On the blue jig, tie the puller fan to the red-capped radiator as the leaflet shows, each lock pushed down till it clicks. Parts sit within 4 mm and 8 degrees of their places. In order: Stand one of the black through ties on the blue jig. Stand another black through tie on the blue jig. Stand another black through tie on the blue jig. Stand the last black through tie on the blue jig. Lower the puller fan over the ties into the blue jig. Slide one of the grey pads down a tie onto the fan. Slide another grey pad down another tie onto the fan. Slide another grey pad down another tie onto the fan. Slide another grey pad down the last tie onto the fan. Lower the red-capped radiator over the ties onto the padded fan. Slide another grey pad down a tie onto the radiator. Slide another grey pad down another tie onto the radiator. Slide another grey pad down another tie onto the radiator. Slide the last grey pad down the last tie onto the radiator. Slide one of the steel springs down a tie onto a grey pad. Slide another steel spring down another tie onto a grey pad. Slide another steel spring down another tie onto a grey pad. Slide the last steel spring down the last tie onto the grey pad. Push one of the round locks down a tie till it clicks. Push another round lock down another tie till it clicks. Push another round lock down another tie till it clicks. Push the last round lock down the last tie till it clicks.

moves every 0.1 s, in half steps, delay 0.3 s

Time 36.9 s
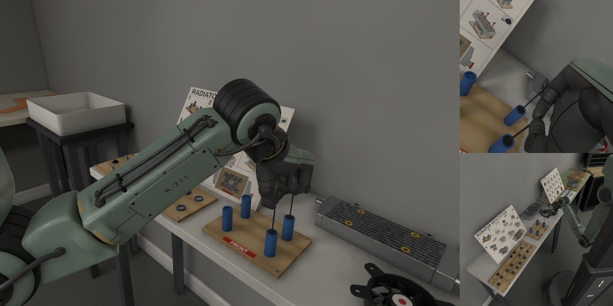C522 R530578377508599509565488575000t522546628i525565631m508552583r487549573e438564319

Rt500499500
Rt500499500i500502500
Rt500498500i500502500
Rt500495500i499505500
Rt500496500i499505500m500500503r500499503
Rt500498500i499504500m500499504r500499505
Rm500500505
R500488500r500500503
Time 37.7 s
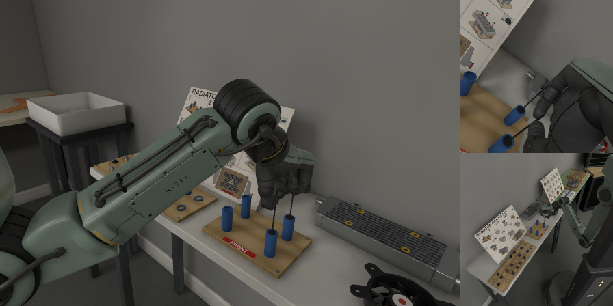C522 R530578377508599509565488575000t522542629i524569631m508552583r487549573e438564319

R500464500m500501502r500500502
R484460513m500501502
R457478534
R436498550
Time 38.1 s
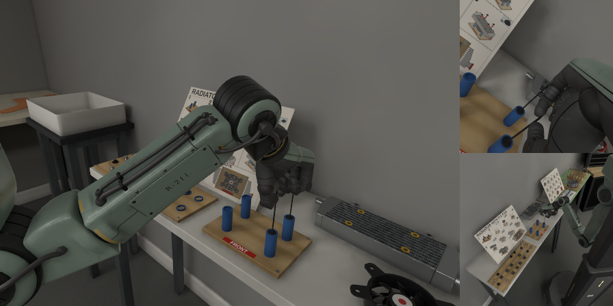C522 R530576377508599509565488575002t522541629i524572631m508552588r487548578e438564319

R423508558
R420514561
R421516561
R421518561
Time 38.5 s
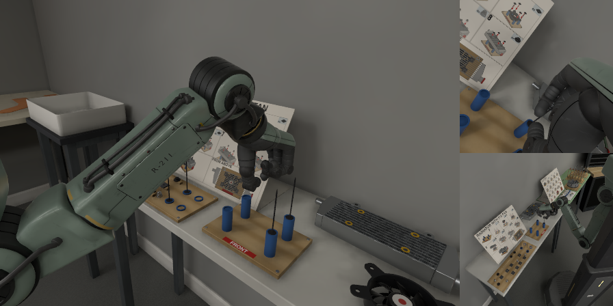C522 R520572385508599509565488575003t522541629i524572631m508553589r487548579e436564319

R421518561
R420518561
R420518561
R421516561
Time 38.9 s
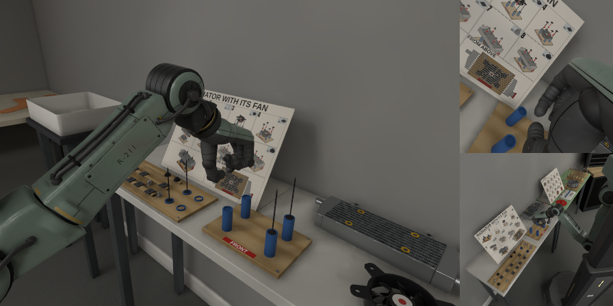C522 R502576399508599508565488575003t522541629i524572631m508553589r487548579e429564314

R421516561
R423516560
R425516558
R436514550
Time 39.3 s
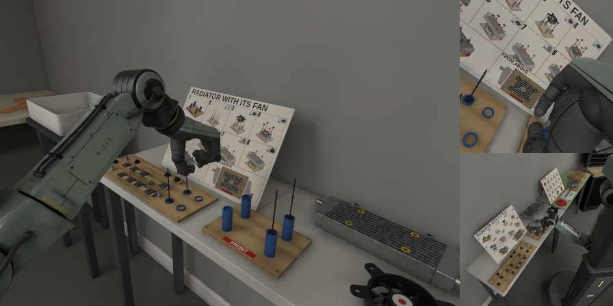C522 R484580412509599509565488575003t522541629i524572631m508553589r487548579e429564312

R454510537
R473506521
hold
hold
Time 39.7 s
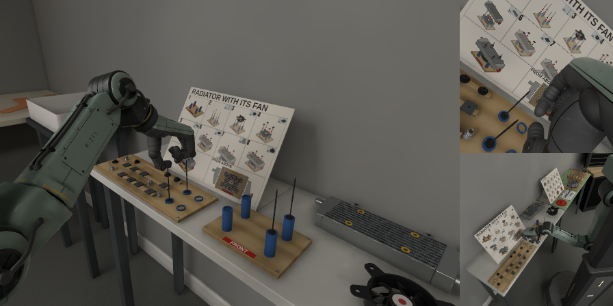C522 R469583424509599509565488575003t522541629i524572631m508553589r487548579e431564315

hold
hold
R498512500
R498526500
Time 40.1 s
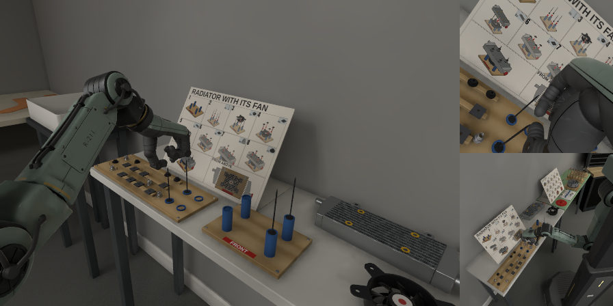C522 R466584426508599509565488575003t522541629i524572631m508553589r487548579e432564317

R500530498
R500530498
R500524500
R500518500
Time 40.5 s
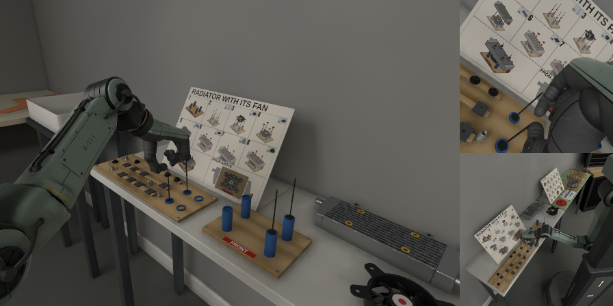C522 R466587426508599509565488575003t522541629i524572631m508553589r487548579e431564316

hold
R500502500
hold
hold
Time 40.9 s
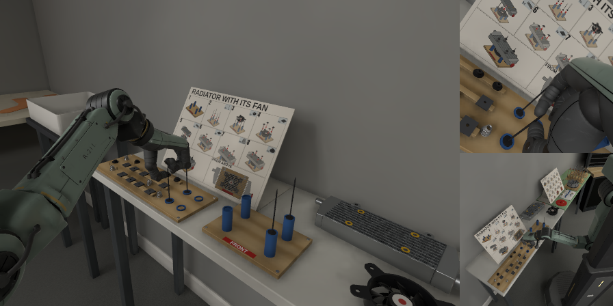C522 R466592426508599509565488575003t522541629i524572631m508553589r487548579e431564314

Rt500502500i500498500
Rt501505500i501495500
Rt500505500
Rt500504500i501495500
Rt500503500i501495500
Rt500503500i500495500
Rt500500499i500499499
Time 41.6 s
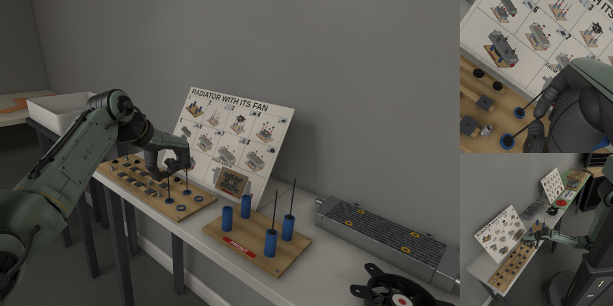C522 R466592426508599509565488575000t522545629i525568631m508553589r487548579e431564314

Rt500501498i500499498m500500498r500501498
Rm500499496r500500497
Rt501503499i501497499r500500496
Rm500500496r500500497
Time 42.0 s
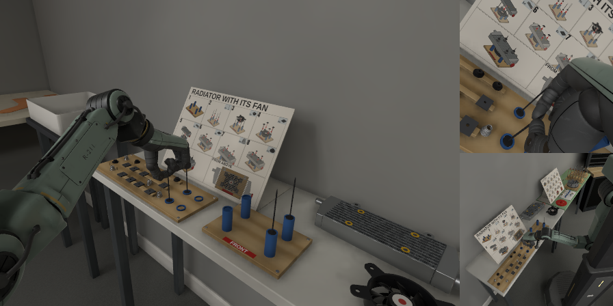C522 R466592426508599509565488575000t522546629i525565632m508553589r487548579e431564314

Rm500500497r500501497
Ri500497499
R500498500
R506488499
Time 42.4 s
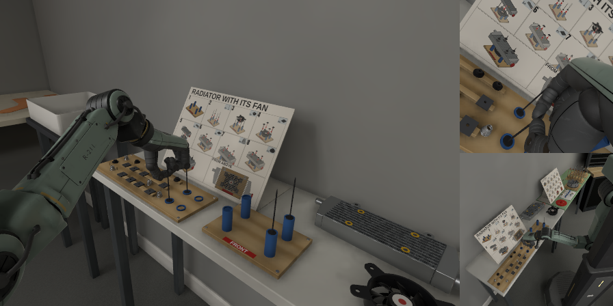C522 R466592426508599509565488575000t522546628i526565631m508552585r487549575e431564314

R515478495
R539470489
R560468483
R575466478
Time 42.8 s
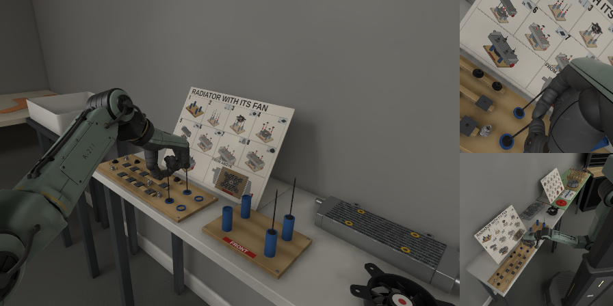C522 R467591426508599509565488575000t522546628i525564631m508552583r487549574e431564314

R585464475
R589466474
R589470474
R589476474
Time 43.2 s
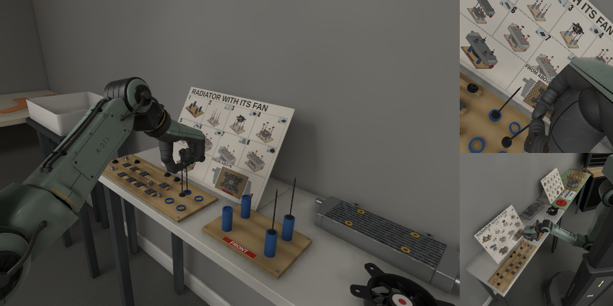C522 R479584422507599509565488575000t522546628i525564631m508552583r487549574e431564316

R591480474
R589488474
R581494477
R562498483
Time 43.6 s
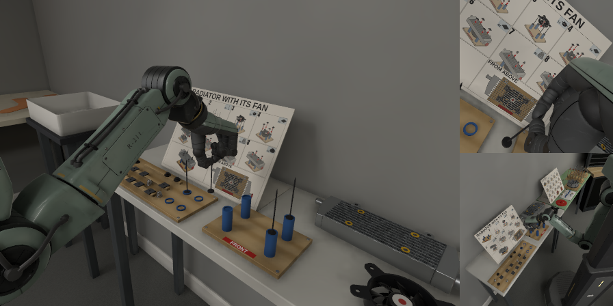C522 R499577417507599510565488575000t522546628i525564631m508552583r487549574e435564322

R540498487
R519498493
hold
R500500500
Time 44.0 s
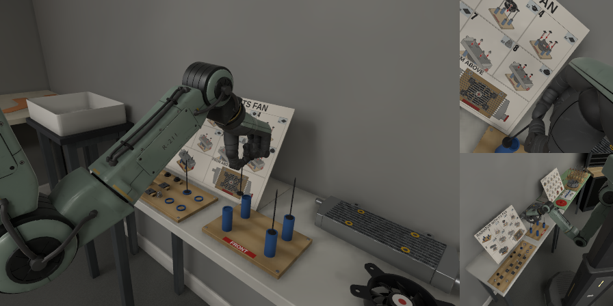C522 R516576412507599509565488575000t522546628i525564631m508552583r487549574e442563327

hold
hold
R500502502
R501504504
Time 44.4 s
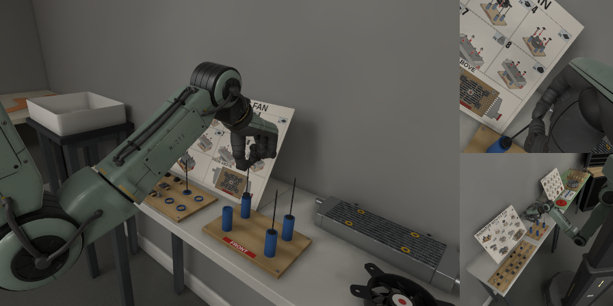C522 R519576411508599509565488575000t522546628i525564631m508552583r487549574e443563327

R502508502
R502512500
R500510500
hold
hold
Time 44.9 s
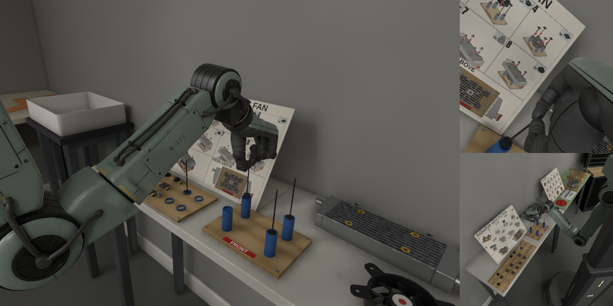C522 R519577411508599509565488575000t522546628i525564631m508552583r487549574e443563327

hold
R500500498
R500502498
hold
hold
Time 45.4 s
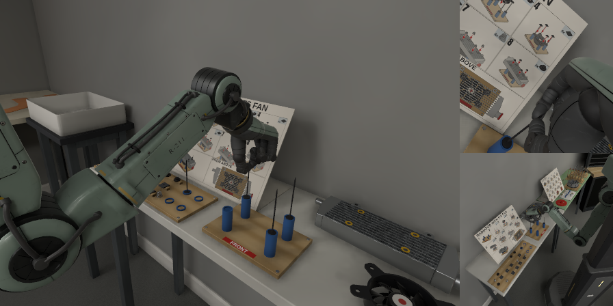C522 R519578411508599509565488575000t522546628i525564631m508552583r487549574e443563327

hold
Rt500501500i500499499
Rt500500501i500499500
Rt500499500i500501500
hold
Rt500499499i500501499
Rt500498500i500502500
Rt500494500i499506500
Ri499507500m500500503r500499503
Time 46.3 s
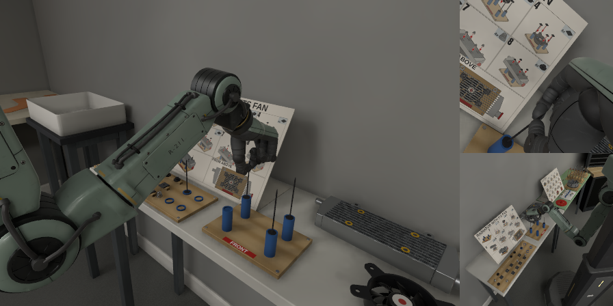C522 R519578411508599509565488575000t522545629i525565631m508552583r487549574e443563327

Rt500497500i499505500m500500505r500499504
Rr500499505
R500490500t500501500
R500470500m499500502
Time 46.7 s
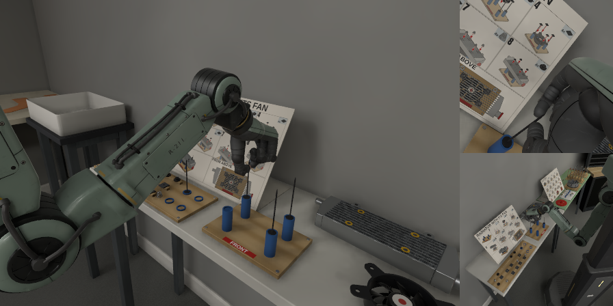C522 R519578411508599509565488575003t522540629i524572631m508552585r487549575e443563327

R487464508r500500501
R463476523
R444496537
R433512545
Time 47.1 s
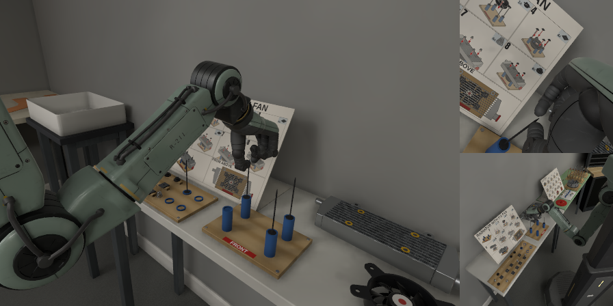C522 R519574411508599509565488575003t522540629i524573631m508552589r487548579e444563328

R427522548
R423526548
R424524550
R426524550
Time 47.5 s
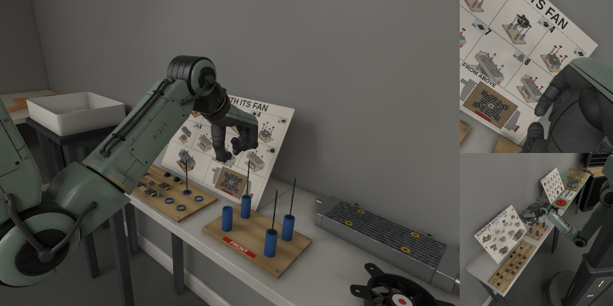C522 R506574420508599509565488575003t522541629i524573631m508552589r487548580e441563328

R427524548
R433522545
R444518537
R458514526
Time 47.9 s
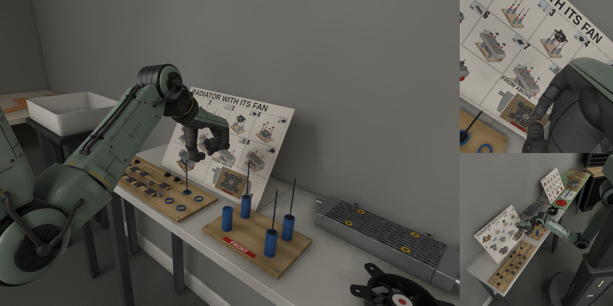C522 R489580431508599509565488575003t522541629i524573631m508552589r487548580e437563328

R476508514
R491502506
hold
hold
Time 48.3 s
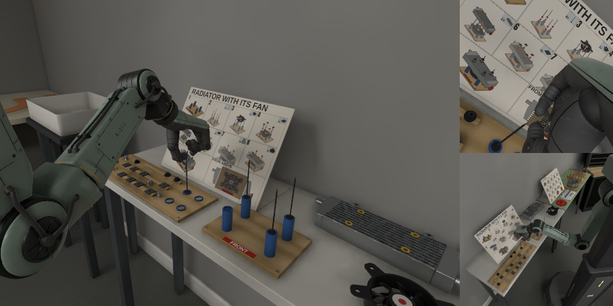C522 R477584438508599509565488575003t522541629i524573631m508552589r487548580e435563330

hold
R500512500
R498526500
R498530500
R500530500
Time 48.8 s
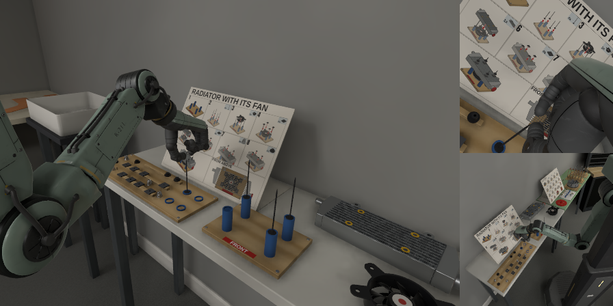C522 R477584438508599509565488575003t522541629i524573631m508552589r487548580e435563330

R500524498
R500516498
R500508500
hold
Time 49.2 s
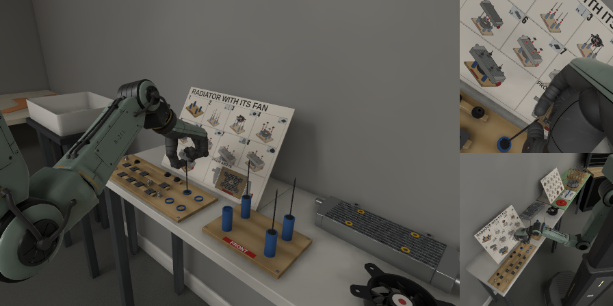C522 R477590438508599509565488575003t522541629i524573631m508552589r487548580e435563328

R500500500
hold
Rt500501500i500498500
Rt500505500i501494500
hold
Rt500504500i501494499
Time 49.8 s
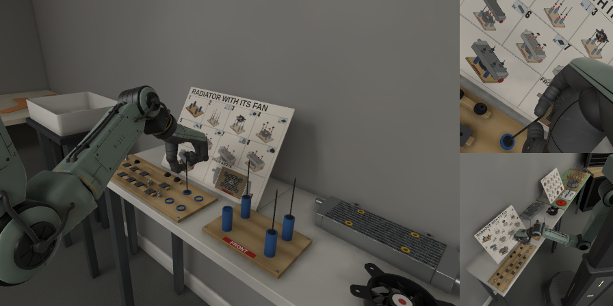C522 R477592438508599509565488575003t522541629i524573631m508552589r487548580e435563328

Rt500503500i500494499
Rt500503500
Rt500499500i500499500
Rt500501498i500499498m500501498r500500498
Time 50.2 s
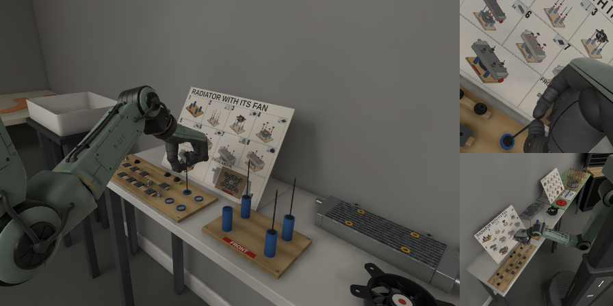C522 R477592438508599509565488575000t522545629i525567631m508552589r487548580e435563328

Rm500500497r500500497
Rt501503499i501497499m500500496r500500496
Rm500500496
Ri500498500r500501497
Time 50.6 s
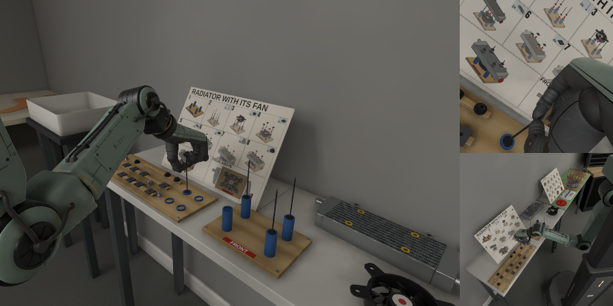C522 R477592438508599509565488575000t522545629i525565631m508552589r487548579e435563328

Rm500500498
R500498498t500502499i500498499
R503488495
R508478488
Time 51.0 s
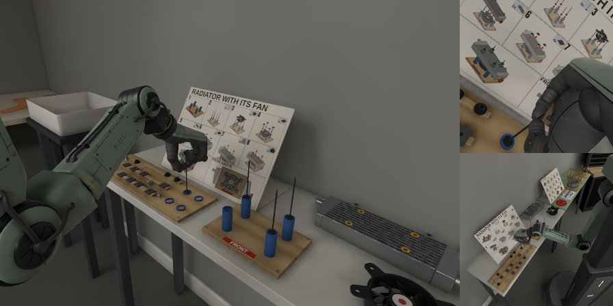C522 R477592438508599509565488575000t522546629i525564631m508552584r487548575e435563328

R521472472
R534470453
R544466439
R549464434
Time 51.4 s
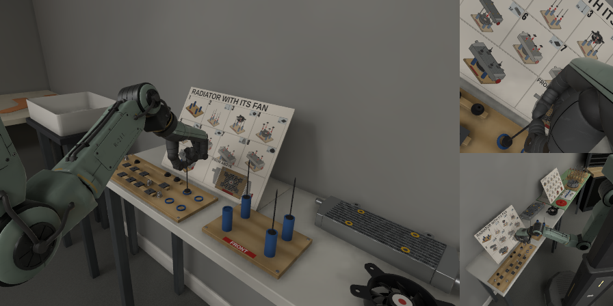C522 R477590437508599509565488575000t522546629i525564631m508552583r487549574e435564327

R551466432
R550470430
R552476428
R554482427
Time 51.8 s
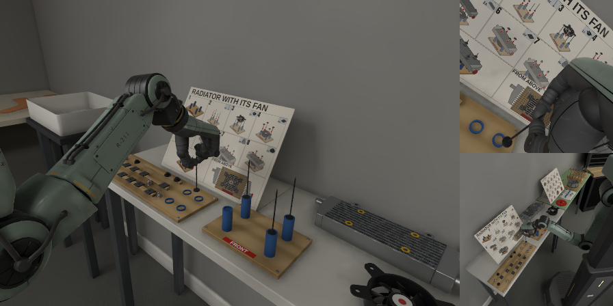C522 R487582425508599510565488575000t522546629i525564631m508552583r487549574e434564322

R550488430
R546494437
R536498453
R525500469
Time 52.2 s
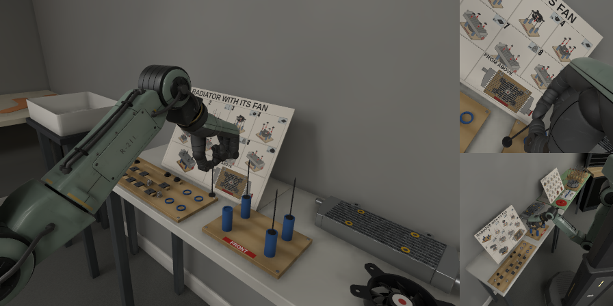C522 R498576409508599510565488575000t522546629i525564631m508552583r487549574e432564317

R512500486
hold
hold
R500500500
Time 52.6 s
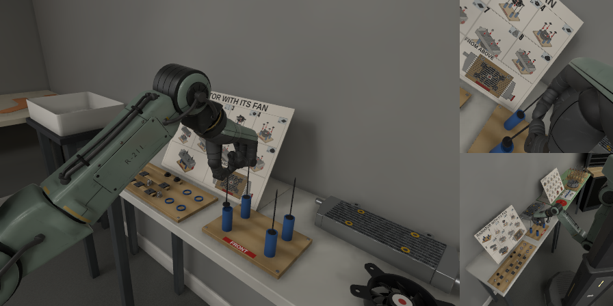C522 R507576398508599510565488575000t522546629i525564631m508552583r487549574e431564316

hold
hold
R500502500
R500504500
R500508500
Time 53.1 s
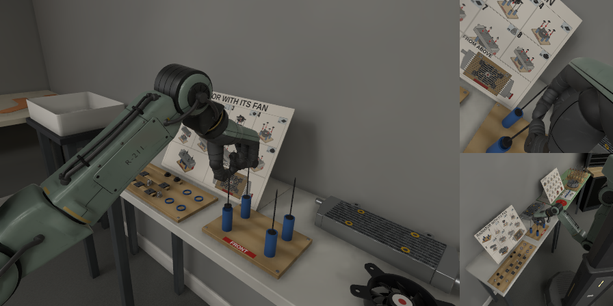C522 R507576397508599509565488575000t522546629i525564631m508552583r487549574e431564316

R500512500
hold
hold
hold
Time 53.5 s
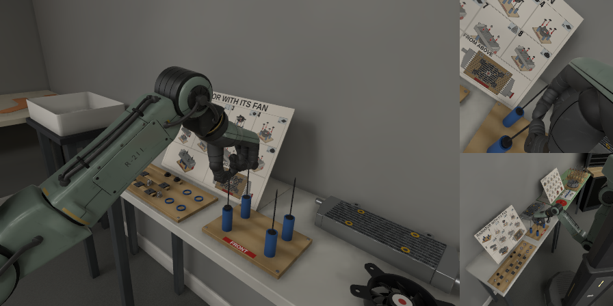C522 R507577397508599509565488575000t522546629i525564631m508552583r487549574e430564315

R500502498
R498502498
R498502500
hold
hold
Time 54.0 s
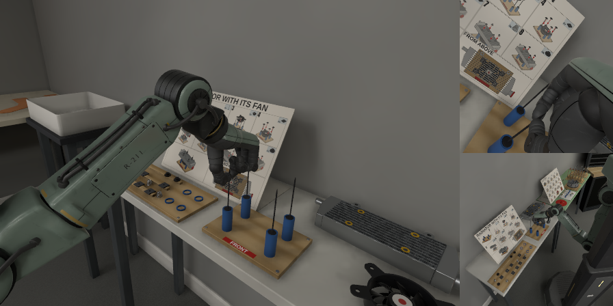C522 R507578397508599509565488575000t522546629i525564631m508552583r487549574e430564315

hold
Rt500501499i500499499
Rt500499500i500499500
Ri500501500
Rt500499500
Rt500499500i500502500
Ri500502500
Rt500495500i499505500
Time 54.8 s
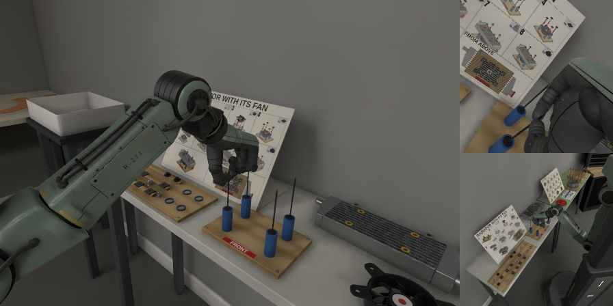C522 R507578397508599509565488575000t522545629i525564631m508552583r487549574e430564315

Rt500492500i498509500m500500503r500499503
Rt500489501i498511499r500499504
Rt500488501i498512499r500500505
Rt500488501i498511500m500500503r500500503
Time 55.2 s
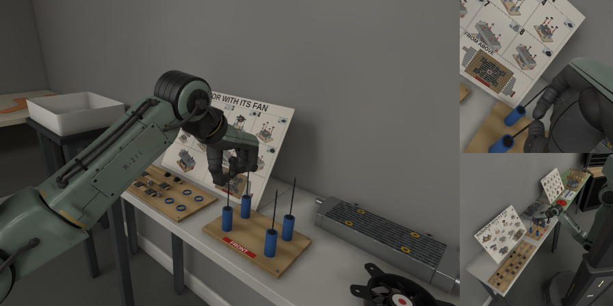C522 R507578397508599509565488575000t522543629i525567631m508552583r487549574e430564315

Rt500488502i499511500
Rt497489506i498511504m500500503
Rt496490512i497510509
Rt498490515i498507513
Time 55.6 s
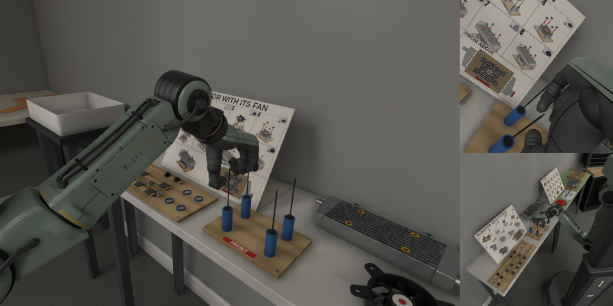C522 R507578397508599509565488575019t522529630i523582630m508552586r487549579e430564315

Rt500490513i499509515
Rt503490507i500511510r500500501
Rt501491502i500510504
Rt500489500i500511501
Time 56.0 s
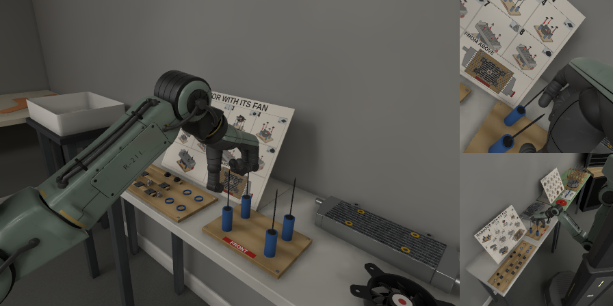C522 R507578397508599509565488575040t519515642i520595640m508552589r487548579e430564315

Rt500488500i500511500
Rt501487500i500510501
Rt499489499i500510499
Ri500508498
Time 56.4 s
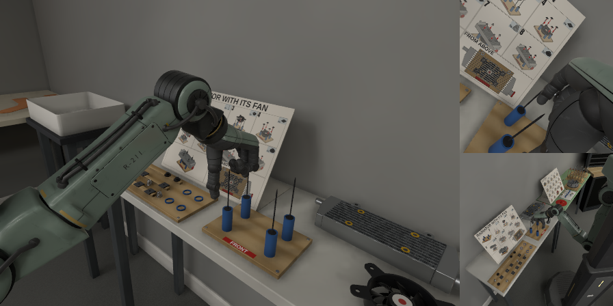C522 R507578397508599509565488575059t520503649i519609650m508552589r487548580e430564315

Rt499497499
hold
hold
hold
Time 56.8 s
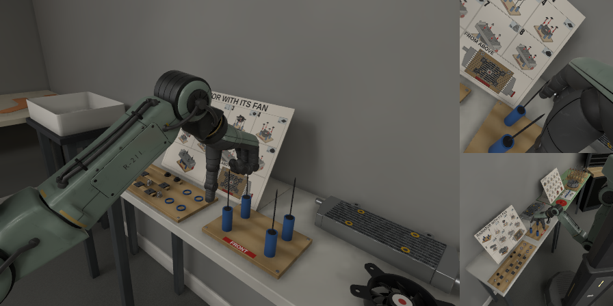C522 R507578397508599509565488575080t520488648i519622649m508552589r487548580e430564315

hold
R500488500
R500466500
R509456484
R525458459
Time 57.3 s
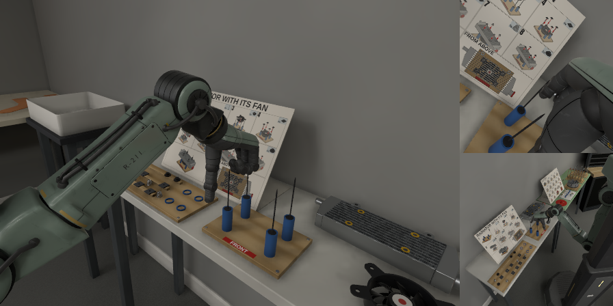C522 R507578397508599509565488575081t519487647i519621650m508552589r487548580e430564315

R537468436498500502500
R547478424496502503500
R560486424
R569494431496500503500
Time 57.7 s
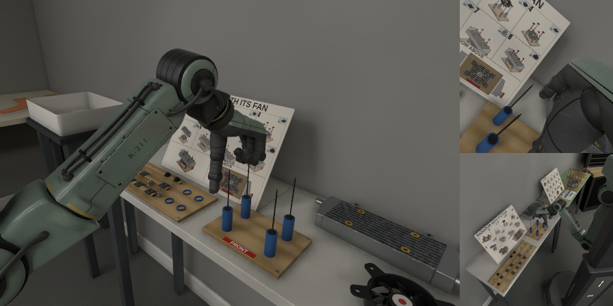C522 R510569391508599509565488575081t519487647i519621650m508552589r487548580e432564317

R574502438494500503500
R577512443494502503500
R580522447496502503500
R578530449496502503500
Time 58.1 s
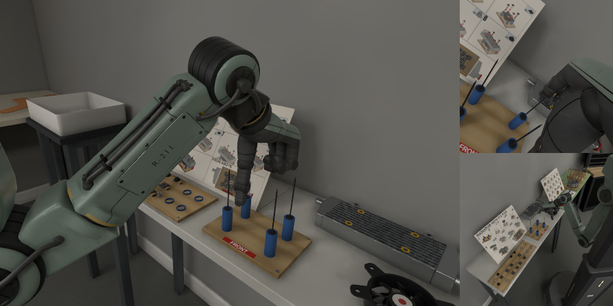C522 R524566375506600508565490575081t519487647i519621650m508552589r487548580e439564319

R577536454494502501500
R577538456494502501500
R578540458496502501500
R578542458496502501500
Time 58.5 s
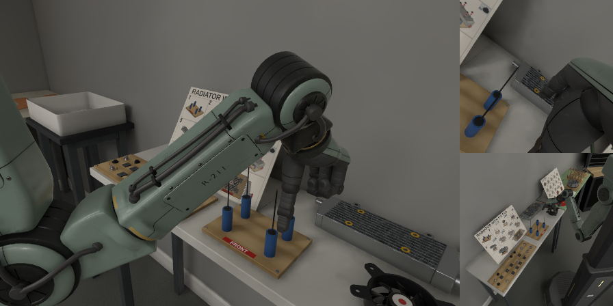C522 R541572363503600505566494575081t519487647i519621650m508552589r487548580e450562320

R577542456496502501500
R577540456
R576538458498502500500
R572538461
